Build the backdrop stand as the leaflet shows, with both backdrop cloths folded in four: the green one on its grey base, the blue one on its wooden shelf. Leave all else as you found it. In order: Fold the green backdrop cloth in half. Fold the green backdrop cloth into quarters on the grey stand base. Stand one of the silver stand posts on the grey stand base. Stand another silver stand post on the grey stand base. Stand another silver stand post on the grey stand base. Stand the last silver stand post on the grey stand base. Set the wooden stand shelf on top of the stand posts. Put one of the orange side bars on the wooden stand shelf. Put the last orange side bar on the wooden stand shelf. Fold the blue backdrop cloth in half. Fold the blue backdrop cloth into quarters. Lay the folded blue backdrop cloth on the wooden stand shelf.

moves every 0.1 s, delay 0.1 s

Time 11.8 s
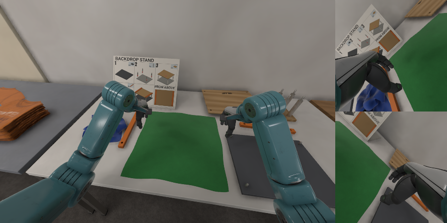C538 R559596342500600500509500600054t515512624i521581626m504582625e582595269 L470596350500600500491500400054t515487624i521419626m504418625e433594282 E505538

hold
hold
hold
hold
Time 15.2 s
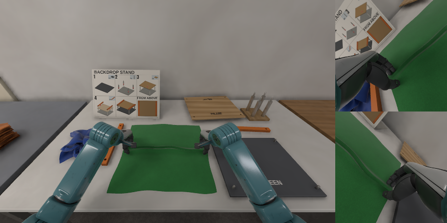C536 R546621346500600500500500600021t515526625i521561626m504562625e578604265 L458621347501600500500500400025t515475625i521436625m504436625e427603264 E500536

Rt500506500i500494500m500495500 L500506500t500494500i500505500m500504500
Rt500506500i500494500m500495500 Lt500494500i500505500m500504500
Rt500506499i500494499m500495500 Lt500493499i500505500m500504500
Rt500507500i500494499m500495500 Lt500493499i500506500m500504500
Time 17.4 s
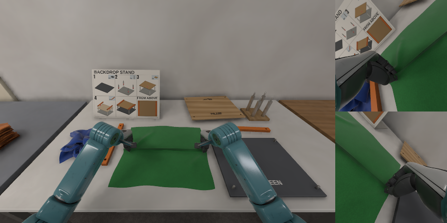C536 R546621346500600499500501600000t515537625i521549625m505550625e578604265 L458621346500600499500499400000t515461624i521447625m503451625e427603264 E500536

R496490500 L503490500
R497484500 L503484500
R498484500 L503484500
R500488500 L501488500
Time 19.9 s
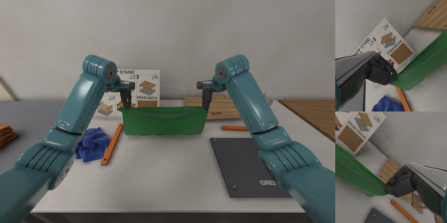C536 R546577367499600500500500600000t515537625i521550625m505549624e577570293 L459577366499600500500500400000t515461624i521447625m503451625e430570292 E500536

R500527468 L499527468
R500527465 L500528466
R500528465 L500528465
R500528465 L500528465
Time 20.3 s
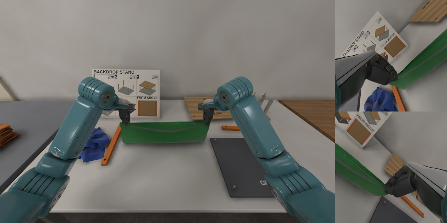C536 R546588353499600501500499600000t515537625i521550625m505549624e582583285 L459588353499600501500501400000t515461624i521447625m503451625e425584283 E500536

R500529466 L499529465
R499529466 L500529466
R500529466 L500529466
R500529466 L500529466
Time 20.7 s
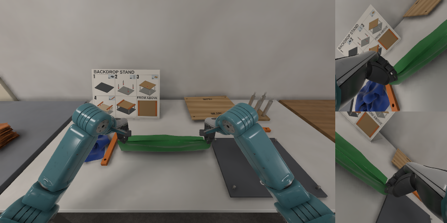C536 R546600338499600501500499600000t515537625i521550625m505549624e587594273 L459601338500600501500501400000t515461624i521447625m503451625e420595271 E500536

R500529466 L499529466
R499528467e513514469 L500528467
R499526468 L500526468
R500523470 L500523471
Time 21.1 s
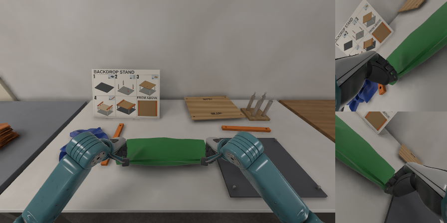C536 R546613324499600501500499600000t515537625i521550625m505549624e592602260 L459613323500600501500501400000t515461624i521447625m503451625e416604257 E500536

R500519474 L500519474
R500514480 L500514480e491503480
R500510486499500500500 L500510486
R500505493 L500505493
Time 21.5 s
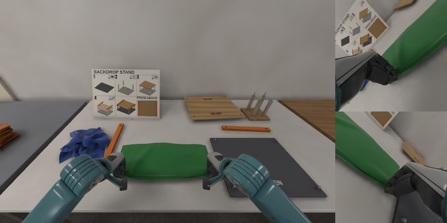C536 R545620314499600501500499600000t515537625i521550625m505549624e596606249 L458620313499600501500501400000t515461624i521447625m503451625e412607245 E500536

R500502498
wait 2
Rt502520492i499487494m500496498 Lt502481493i499511495
Rt502510496i500497498m500505500 Lt501492496i500502498m501497499
Rt501490500i501517502m499520502 Lt500512500i500484501m501481501
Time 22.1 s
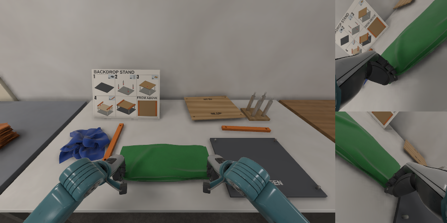C536 R546621312499600500500500600000t515537625i521550625m504549624e596606247 L459621312499600500500500400000t515461624i521447625m503451625e411607243 E500536

Rt500475500i500527501m500530502 Lt500527500i500475500m500469501
Rt500471500i499528500m500523501 Lt500529501m500475500
Rt500481500i499521498m500515499 Lt500519500i500483500m500483499
Ri500512498m500507499 Li500492500m501489499
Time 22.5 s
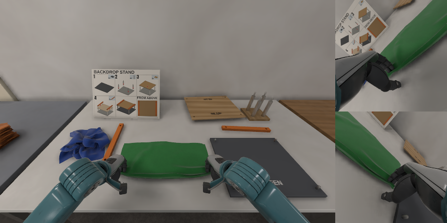C536 R546621312499600500500500600047t515515625i521576626m504577626e596606247 L459621312499600500500500400047t515485625i521424625m504423626e411607243 E500536

Rt500499500i500504500 Lm501495500
Lm500499500
Lm500502500
Ri500499500
hold
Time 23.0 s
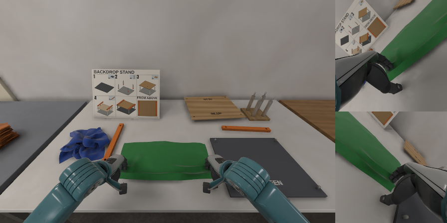C536 R546621312499600500500500600056t515511624i521583626m504582625e596606247 L459621312499600500500500400057t515489624i521418626m504417625e411607243 E500536

R500500499 L500500499
R500499495 L500500495
R500498490 L500498491
R500493487 L499493487
R499487487500499500500 L500487486
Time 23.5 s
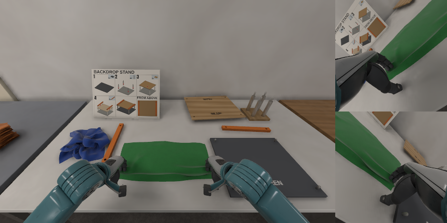C536 R546620310499600500500500600056t515511624i521582626m504582625e597606246 L459620310499600501500501400056t515489624i521418625m504418625e411607242 E500536

R497481494500496500500 L503481491500503500500
R494477503500492499500 L506477498500508500500
R488479514500484499500 L511480504499516500500
R482485523500477500500 L516485508499523500500
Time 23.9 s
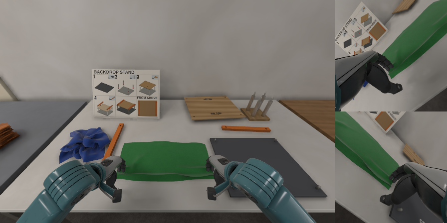C536 R544613308500600501494499600056t515511624i521582626m504582625e596605249 L460613306500600501494501400056t515489624i521418625m504418625e411606245 E500536

R479490528499472500500 L520490510499528499500
R477493531500469500500 L522493510499530499500
R475495531500468501500 L523495510500531499500
R473497530500468501500 L524496510500532499500
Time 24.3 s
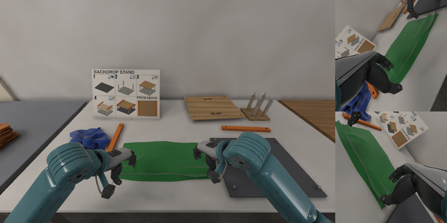C536 R536608319501600500456501590056t515511624i521582626m504582625e595600262 L468608310500600500457499410056t515489624i521418625m504418625e410602253 E500536

R471500529500468500500 L527500508500532499500
R467503527500468500500 L531503506500531500500
R464507524500469501500 L534507503500531500500
R463510523501469501500 L535509502500531499500
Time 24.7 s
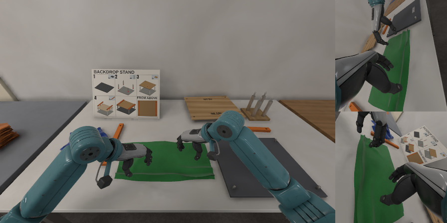C536 R523608331501600499420502560056t515511624i521582626m504582625e588593275 L479608313499600500420499439056t515489624i521418625m504418625e413598263 E500536

R462511522501469500500 L535510502500531499500
R463510521500470500500 L535509502500530500500
R469508518500475500500 L530508501500526500500
R477506514501481500500 L522506500500520500500
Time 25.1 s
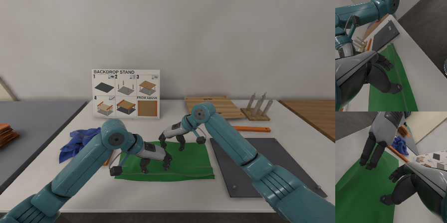C536 R507612340502600499402502518056t515511624i521582626m504582625e573584286 L495612314499600500402499481056t515489624i521418625m504418625e423596272 E500536

R487504507501489500500 L512503500500511500500
hold
hold
R500500500
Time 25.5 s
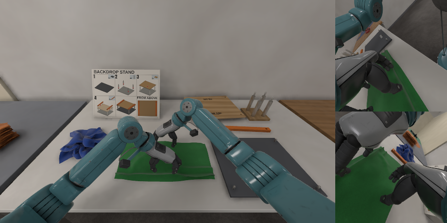C536 R501613344502600500400502499056t515511624i521582626m504582625e564578291 L501613314499600499400499501056t515489624i521418625m504418625e428594276 E500536

R500501501 L500502500
R500509503500499501500 L501509500500498500500
R500516505 L502517500501497500500
R500517504500499500500 L501518500
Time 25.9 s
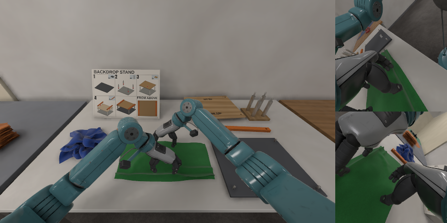C536 R501615345501600500400501499056t515511624i521582626m504582625e563578291 L501615314499600499400499499056t515489624i521418625m504418625e428594275 E500536

R500514503500499500500 L501515500500499500500
R500511502 L501511500
R500508501 L501508500
hold
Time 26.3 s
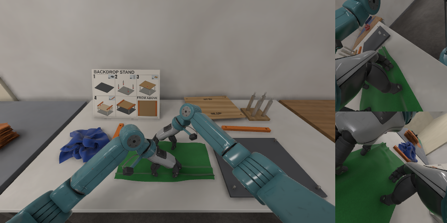C536 R501621346501600500400501498056t515511624i521582626m504582625e561579290 L502621314499600500400499497056t515489624i521418625m504418625e428597273 E500536

hold
Rm500501501 L499505500i500498500
R501505500 Lm500498501
Rm500502501
hold
Li500498500
hold
Ri501501500 Lm499498501
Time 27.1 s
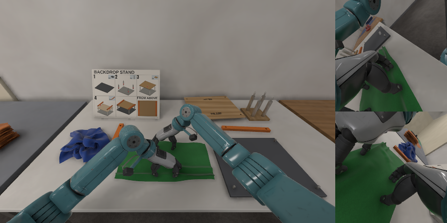C536 R501621346500600500400500498056t515511624i521582625m504582625e561579290 L502621315500600501400500497056t515489624i521418626m504418625e427597273 E500536

Rm500503501 Li501498501m499497501
Lt500499500
hold
Rt500505500i500496500m500496501 Lt500495500i500504500m500504500
Ri500495500m500495500 Lt500495500i500505500m500505500
Rt500505500 Lt500495500
R501506500t500505500i500495500m500495500 Lt500495500i500505500m500505500
Ri500495500m500495500 Li500505500m500505500
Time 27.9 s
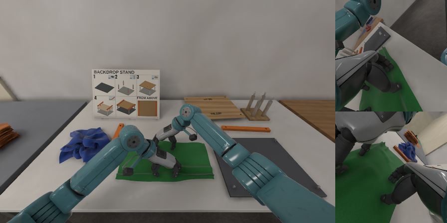C536 R500621346500600500400500498050t515514624i521578625m504578625e561579290 L502621315501600500400501497049t515485624i521421626m504421625e427597273 E500536

Ri500495500 Lt500496500i500505500m500505500
Rt500505500i500495500m500495500 Lt500496500i500506500m500505500
Ri500495500m500496500 Lt500496500i500506500m500505500
R501505500t500505500i500495500m500496500 Lt500496500i500506500m500505500
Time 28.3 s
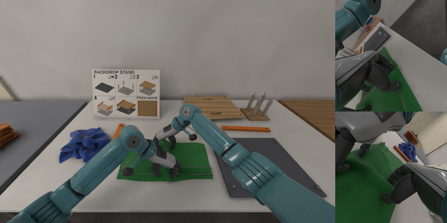C536 R500621346500600500400500498042t515516624i521574625m504573625e561579290 L502621315501600500400501497041t515481624i521424626m504427625e428597273 E500536

Rt500505500i500495500m500496500 Lt500496500i500506500m500505500
Rt500505500i500495500m500496500 Lt500496500i500506500m500505500
R501506500t500505500i500495500m500496500 Lt500495500i500506500m500505500
Rt500506500i500494500m500496500 Lt500495500i500506500m500505500
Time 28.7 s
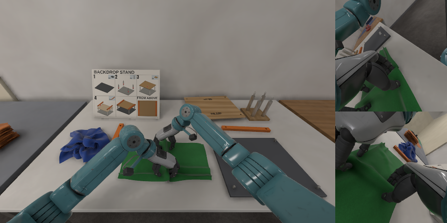C536 R500621346500600500400500498033t515520625i521569626m504568625e561579291 L502621315500600500400500497032t515478624i521430626m504433625e428597273 E500536

Rt500506500i500494500m500496500 Lt500495500i500506500m500505500
Rt500506500i500494500m500496501 Lt500495500i500506500m500505500
R501505500t500506500i500494500m500496501 Lt500495500i500506500m500505500
Rt500507500i500494500m500495500 Lt500495500i500506500m500505500
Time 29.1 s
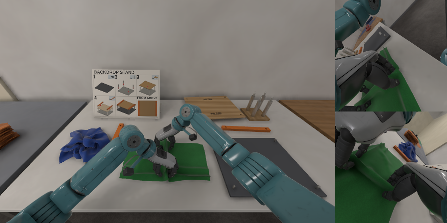C536 R500621346500600500400500498023t515524625i521562626m504563625e561579291 L502621315500600500400500497020t515473625i521436626m504438625e428597273 E500536

Rt500507500i500494500m500494500 Lt500494500i500506500m500505500
R501506500t500507500i500494500m500495500 L498505500t500494500i500501500m500506500
Rt500507500i500493500m500495500 Lt500494500m500506500
Rt500505499i500493499m500494500 Lt500493500m500506500
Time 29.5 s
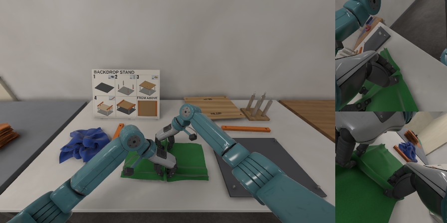C536 R500621346500600500400500498011t515530625i521556626m505557626e561579291 L502621315500600500400500497010t515467625i521442626m504444626e428597273 E500536

R501506500t500503499i500497499m500494500 Lt500493500m500506500
Rm500494499 Lt500492499m500501499
Rt500508498i499494498m500498499 Lt501491499
Rt501515497i499489497m500497498
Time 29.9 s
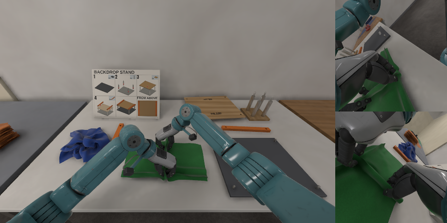C536 R500621346500600500400500498009t515529625i522554626m504552626e561579291 L502621315500600501400500497003t514462625i521441626m503448626e428597273 E500536

Rt502522494i498485495m500495497 Lt501492497i500505498m501505498
Rt502524492i498484493m500494496 Lt502486494i500510497m501508497
Rt502520493i498486494m500494497 Lt503480491i500513495m501510496
hold
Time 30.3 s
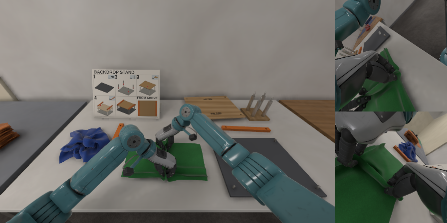C536 R500621346500600500400500498000t515535624i520550626m504551625e561579290 L502621315500600500400500497000t515459625i521442625m504447626e428597273 E500536

L499505500
Lt502480492
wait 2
R501500499 L499501502
R501496498 L499496503
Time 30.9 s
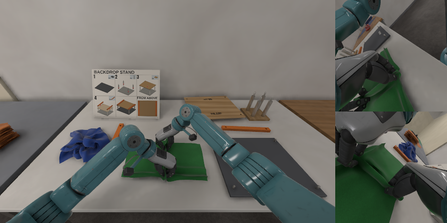C536 R500621346501600500400501498000t514536624i517551625m504551625e561579290 L502621315500600501400500497000t515459625i522444625m504447625e428597273 E500536

R501489497 L499489504
R500484496 L500484503
R500484498 L500485502
R500488500 L500489501
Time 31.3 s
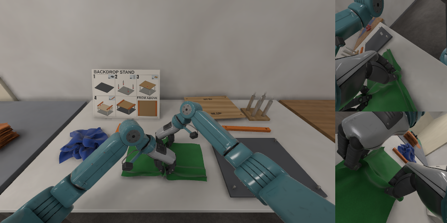C536 R501616344501600500400501498000t514536624i517551625m504551625e563579290 L501616316499600500400499497000t515459625i522444625m504447626e428595275 E500536

R500494500 L500493500
R500498500
hold
hold
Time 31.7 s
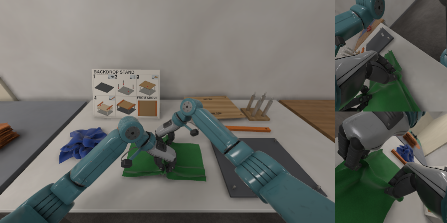C536 R501614344501600500400501498000t514536624i517551625m504551625e563578291 L501614316499600500400499497000t515459625i522444625m504447626e428594276 E500536

R498490499 L498490499
R496478499 L496478498
R495467498 L494468498
R494461497 L493461498
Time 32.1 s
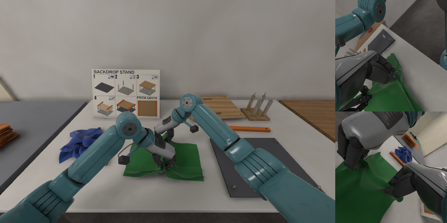C536 R500607344501600500400501498000t514536624i517551625m504551625e563576292 L500607315499600500400499497000t515459625i522444625m504447626e428592277 E500536

R493457497 L492458498500501500500
R493456497500501501500 L492457497
R493456497 L492457497500501499500e496476516
R493457497e497473509 L493456497e491469517
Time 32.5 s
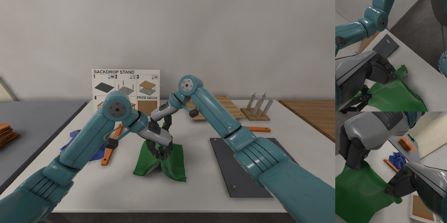C536 R497589343500600500400500499000t514536624i517551625m504551625e561569295 L497589314500600501400500498000t515459625i522444625m504447626e427585283 E500536

R493457497e499469509 L492457497499501500500e487463517
R494458497e497470507 L492459497e490465514
R494465497e497474505 L494465498e492471511
R495473498500501500500e500477504 L495473499e492475507
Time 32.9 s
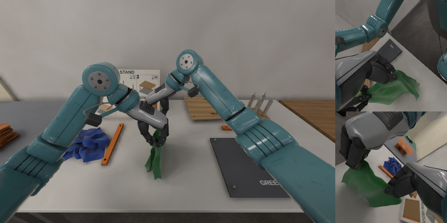C536 R494571341500600500400500499000t514536624i517551625m504551625e560557298 L494571313500600500400500499000t515459625i522444625m504447626e423571290 E500536

R498486499 L498485499e494485504
R500495500
hold
hold
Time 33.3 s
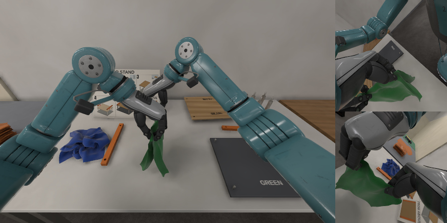C536 R493565341500600500400500500000t514536624i517551625m504551625e560551299 L493565312500600500400500499000t515459625i522444625m504447626e421564292 E500536

hold
hold
hold
B500498500
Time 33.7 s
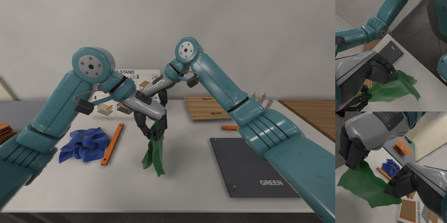C536 R493565341500600500400500500000t514536624i517551625m504551625e560551299 L493565312500600500400500499000t515459625i522444625m504447626e421564292 E500536

B500491500
L500500500 B500479500
B500467500
B500457500
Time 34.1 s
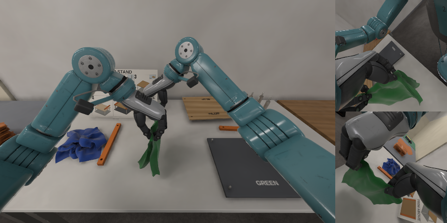C536 R493565341500600500400500500000t514536624i517551625m504551625e559551299 L493565313500600500400500499000t515459625i522444625m504447626e419564292 E500536

B500448500
B500442501
B500439501
B500438500
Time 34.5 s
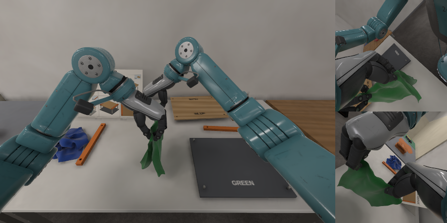C536 R493565341500600500400500500000t514536624i517551625m504551625e556551299 L493565313500600500400500499000t515459625i522444625m504447626e417564292 E500536

B500439500
B500443500
B500449500
B500457500
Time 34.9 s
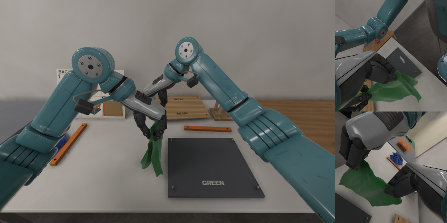C536 R493565341500600500400500500000t514536624i517551625m504551625e557551299 L493565312500600500400500499000t515459625i522444625m504447626e417564292 E500536

B500466501
B500478500
B500490500
hold
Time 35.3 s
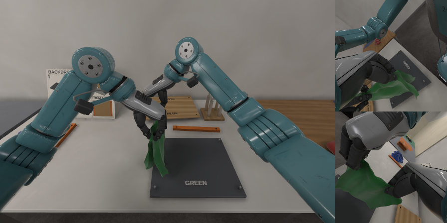C536 R493565341499600500400499500000t514536624i517551625m504551625e559551299 L493565312500600500400500499000t515459625i522444625m504447626e419564292 E500536

hold
hold
hold
hold
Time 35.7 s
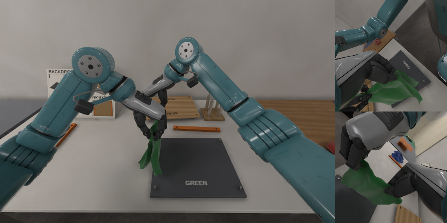C536 R493565341500600500400500500000t514536624i517551625m504551625e560551299 L493565313500600500400500499000t515459625i522444625m504447626e421564292 E500536

hold
hold
hold
hold
